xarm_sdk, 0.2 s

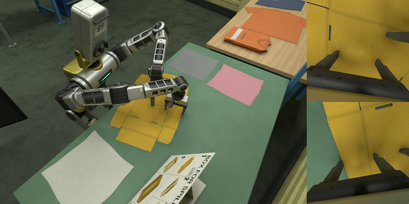R 515 60 837, -3 0 -100, -99 -14 3, 90. L 378 102 835, 1 0 -100, 13 -99 0, 110. Base. Camera 674 -552 1622, -28 59 -76, 89 45 2
right.set_servo_cartesian([515.5, 59.7, 836.9, 178.1, 0.2, -82.1])
right.set_gripper_position(694)
left.set_servo_cartesian([377.9, 102.2, 834.8, 180.0, -0.4, 7.2])
left.set_gripper_position(848)
base.move(0.0, 0.0, 0.0)

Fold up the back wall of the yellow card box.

right.set_servo_cartesian([512.1, 60.4, 839.3, 177.2, 0.2, -81.8])
right.set_gripper_position(686)
left.set_servo_cartesian([378.1, 103.5, 822.1, 179.5, -0.2, 7.4])
left.set_gripper_position(850)
base.move(0.2, 0.0, 0.0)
